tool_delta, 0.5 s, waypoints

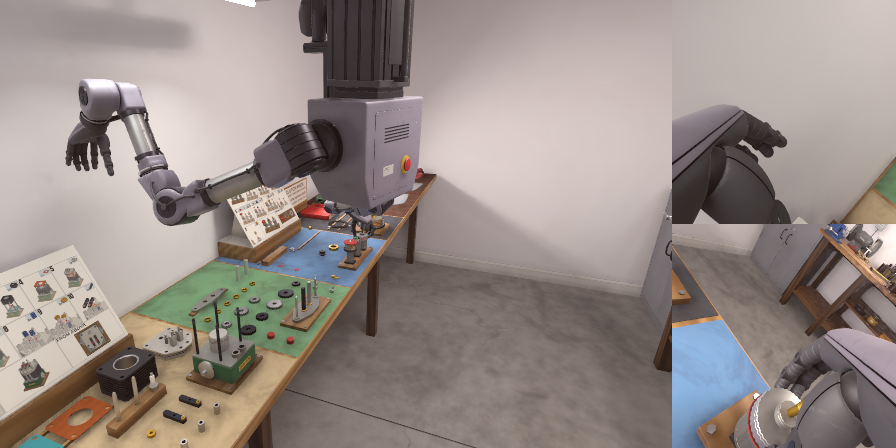R 124 711 1782, 0 100 2, 100 0 6, 48, tips 11 14 124, 23 75 125, 5 77 125, -12 43 56, -28 40 50. L -646 248 1106, 0 100 0, 80 0 -60, 96, tips 15 12 123, 26 -105 124, 5 -106 125, -16 -106 122, -40 -102 103. Base. Camera 1618, 0 35 94, 100 0 0

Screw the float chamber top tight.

R497499500500499545485t512533492i499483496m500482495r500500500l500500500 L500500500 B500500500
